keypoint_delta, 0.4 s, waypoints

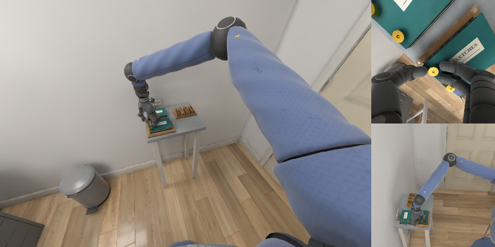R -244 548 642, 0 100 0, 88 0 -47, 24, tips 0 -24 158, 15 23 159, -15 23 159. Base. Camera 589, 0 65 76, 100 0 0

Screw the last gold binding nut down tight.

R499498499492500485511500519t500501501i500501500m500502501 B500500500
